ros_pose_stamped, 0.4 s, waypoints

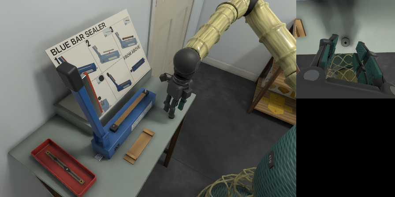R 572 -89 69, 0 1 -100, -43 -90 -1, 44. Camera 503 452 657, 23 -66 -72, -91 -40 8
pose: {position: {x: 0.5723, y: -0.0892, z: 0.0693}, orientation: {x: -0.976, y: 0.219, z: -0.001, w: 0.003}}
gripper: {position: 0.0435}

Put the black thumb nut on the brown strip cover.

pose: {position: {x: 0.5720, y: -0.0888, z: 0.0199}, orientation: {x: -0.981, y: 0.195, z: 0.001, w: 0.002}}
